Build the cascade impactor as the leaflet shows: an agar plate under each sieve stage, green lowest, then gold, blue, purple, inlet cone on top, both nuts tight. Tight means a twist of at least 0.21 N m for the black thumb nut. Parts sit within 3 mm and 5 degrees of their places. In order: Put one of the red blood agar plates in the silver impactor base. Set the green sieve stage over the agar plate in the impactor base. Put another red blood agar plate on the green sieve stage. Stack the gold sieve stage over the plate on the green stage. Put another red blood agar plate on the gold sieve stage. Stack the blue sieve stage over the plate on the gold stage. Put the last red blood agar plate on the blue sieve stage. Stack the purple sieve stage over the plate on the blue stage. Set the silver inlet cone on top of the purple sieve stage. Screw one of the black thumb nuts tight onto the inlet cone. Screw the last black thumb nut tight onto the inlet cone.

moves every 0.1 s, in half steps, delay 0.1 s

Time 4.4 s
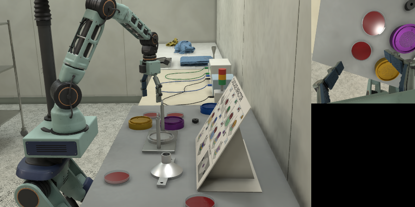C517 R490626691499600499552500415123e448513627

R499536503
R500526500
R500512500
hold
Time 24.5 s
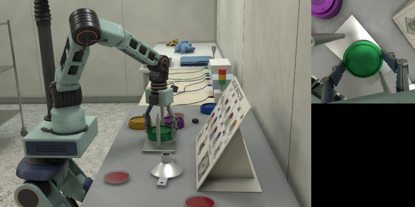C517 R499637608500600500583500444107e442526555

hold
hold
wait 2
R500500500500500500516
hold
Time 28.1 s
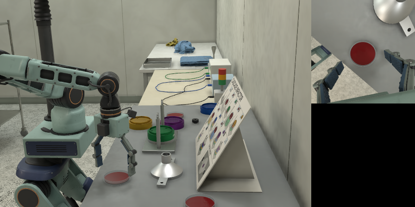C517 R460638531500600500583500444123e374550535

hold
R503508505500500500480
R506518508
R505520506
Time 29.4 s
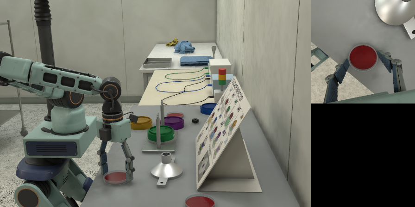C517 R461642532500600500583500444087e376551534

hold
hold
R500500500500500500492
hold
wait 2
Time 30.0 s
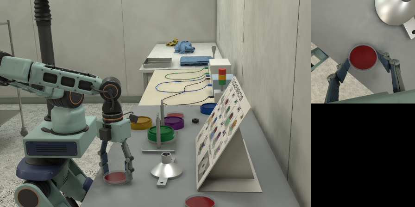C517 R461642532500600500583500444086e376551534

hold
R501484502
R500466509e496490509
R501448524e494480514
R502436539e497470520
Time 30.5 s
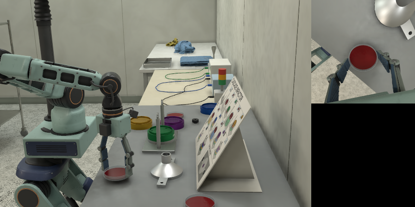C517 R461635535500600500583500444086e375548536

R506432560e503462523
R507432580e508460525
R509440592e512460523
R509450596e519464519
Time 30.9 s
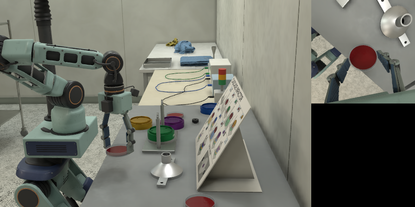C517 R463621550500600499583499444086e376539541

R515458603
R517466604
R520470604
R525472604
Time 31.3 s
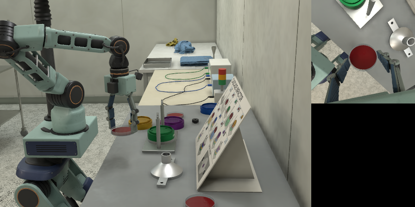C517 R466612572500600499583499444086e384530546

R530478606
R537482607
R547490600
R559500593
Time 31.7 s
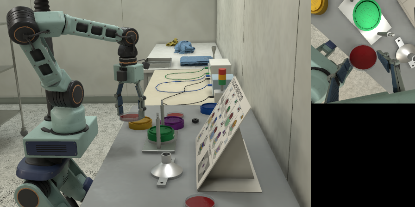C517 R473608592500600499583500444086e395523551

R572516575e589454564
R580530555e587462568
R579544536e584478554
R573550519e577494532
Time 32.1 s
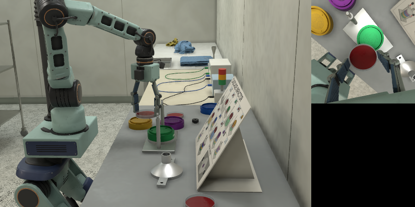C517 R490614607498600500583501444086e420512567

R556550507e561506514
R538546500500500496500e547510503
R522538500
R511526499
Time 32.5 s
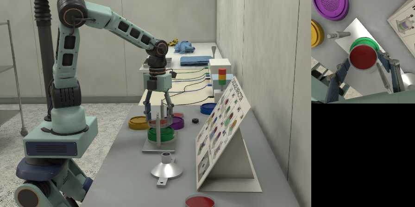C517 R498624608499600500583500444086e432514569

R504514498
hold
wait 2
R502502499
R501506497
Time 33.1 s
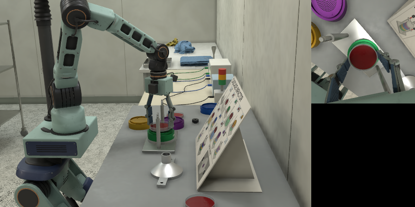C517 R499626608500600500583500444086e433514569

R501510497
R502510499
R502510499
R500510500
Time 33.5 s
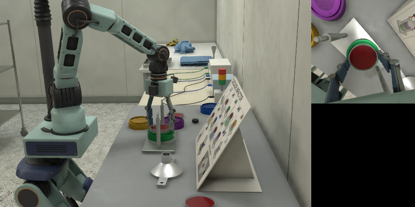C517 R499628608500600500583500444086e434515568

R500508500
R500500500
hold
hold
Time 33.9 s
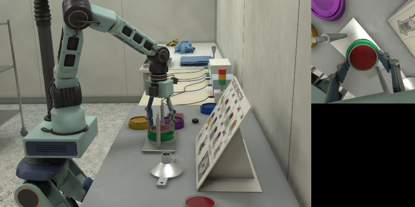C517 R499629608500600500583500444086e434515568

hold
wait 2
Re502504490
Re506516472
Re509528457
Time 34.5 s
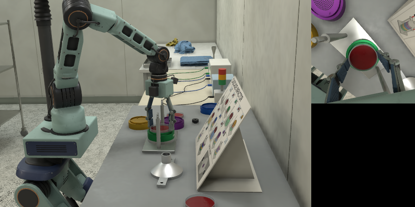C517 R499629608500600500583500444086e435516566

Re511532452
R500500500e514536452
R500500500500500500537e511530461
Re505516479
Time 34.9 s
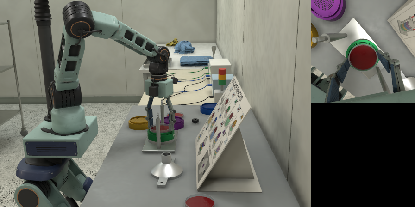C517 R499629608500600500583500444087e437523556

hold
hold
hold
hold
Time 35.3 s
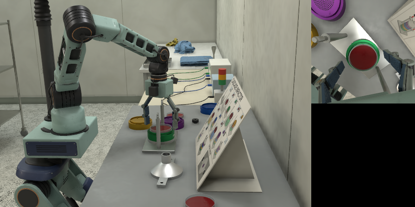C517 R499629608500600500583500444123e437524555

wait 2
R498492501
R496478502
R489462510
R476448524
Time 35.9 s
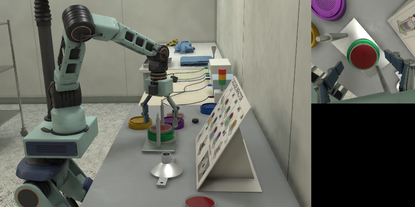C517 R498625608500600500583500444123e435522556

R458444537
R442446553
R432456569
R430474579
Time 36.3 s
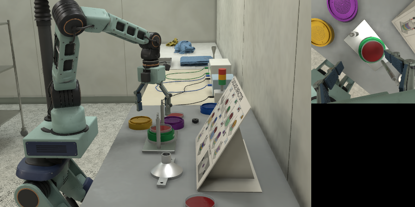C517 R489613618501600500583499444123e426517561

R437492587
R448510596
R464526600
R482540600e545478583
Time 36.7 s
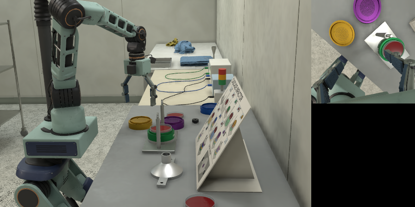C517 R476613637501600499583499444123e429511574

R495550590e547484586
R507556571e541490580
R511556553e542498564
R513554538e540504547
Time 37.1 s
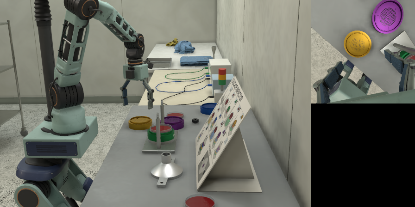C517 R475624654500600498583499444123e439508592

R511548526504500498500e537508528
R506538512504500498500e527508513
R502524504
R501510502
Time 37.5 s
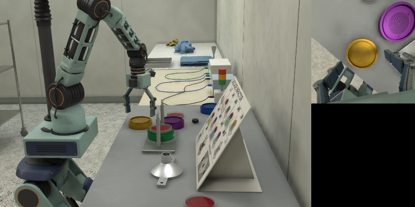C517 R477633658500600499583500444123e445510596

hold
hold
hold
R498512501
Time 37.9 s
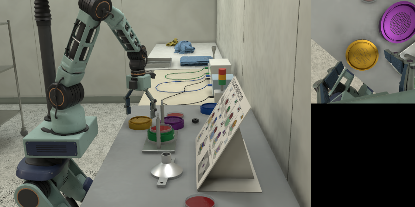C517 R477634659500600500583500444123e445510596

R497524504
R497534504
R499534503
R501528502
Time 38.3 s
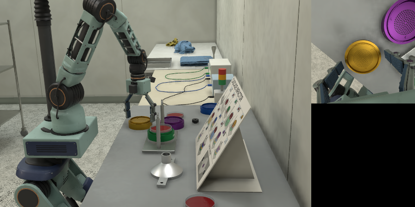C517 R477640659500600500583500444123e450512598

R500520500
R499510498
R500504500
hold
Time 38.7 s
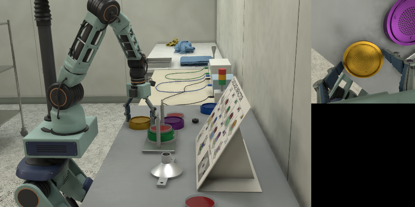C517 R477643659500600500583500444123e452513599

R500500500
R500498500500500500478
hold
R500500500
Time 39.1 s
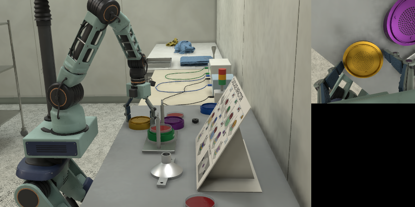C517 R477643659500600500583500444112e452513599

hold
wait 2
R500500500500500500491
hold
hold
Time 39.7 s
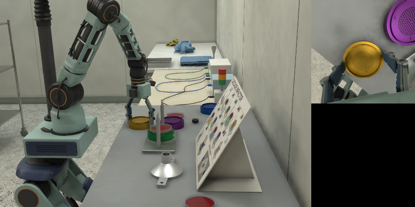C517 R477643659500600500583500444107e452513599

hold
hold
R499488498
R499470494
R498452483
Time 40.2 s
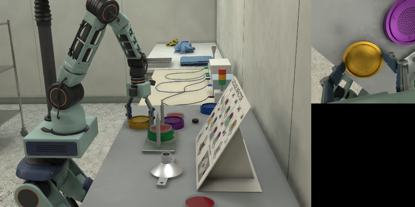C517 R477640659500600500583500444107e449512598

R496438471
R494440458
R493448452e434482469
R495452446e463500436
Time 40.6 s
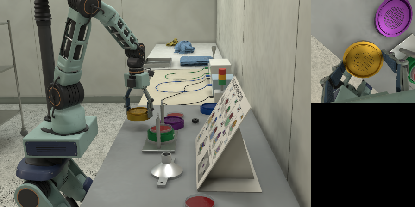C517 R476627651501600501583500444107e433506592

R499448433e479518403
R504444417498502501500e475528389
R511450409e470534398
R519460407e463530420
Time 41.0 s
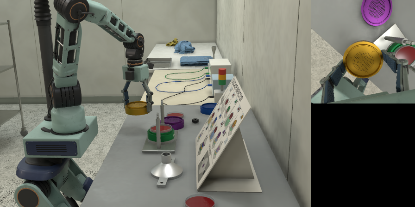C517 R477616634501600501583500444107e427512569

R531472407e465520446
R542482411e478516462
R554498421
R563512434
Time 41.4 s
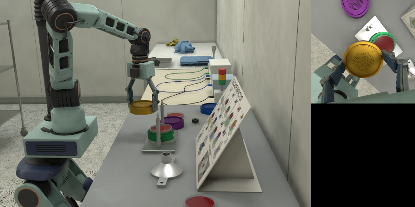C517 R485612615500600501583500443107e422516559

R563528456
R558538472
R546542485
R530540493499502498500
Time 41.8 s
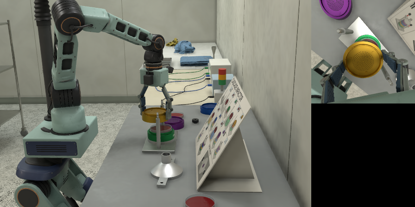C517 R496619608499600500583501443107e428518559

R517532498
R507524501
R503512501
hold
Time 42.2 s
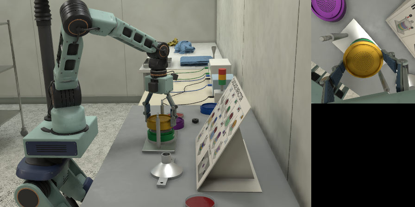C517 R499625608500600500582500443107e434519560

hold
R500500500
R501504502
R501508502
R501510502
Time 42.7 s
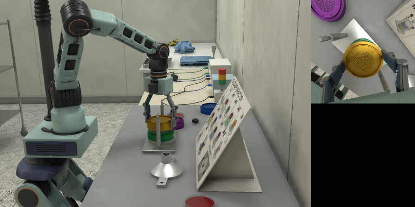C517 R499626608500600500582500443107e435519560

R501510502
R500510500
R500510500
R500510500
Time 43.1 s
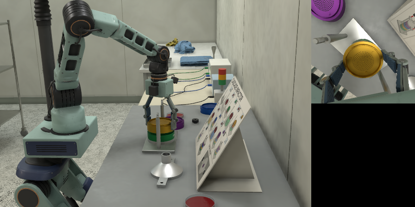C517 R499629608500600500582500443107e436520560

R500510500
R500510500
R500508500
R500498500
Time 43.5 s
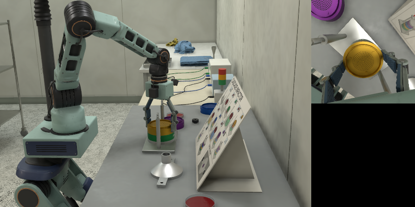C517 R499630608500600500582500443107e437520560

hold
hold
hold
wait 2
R500500500500500500516
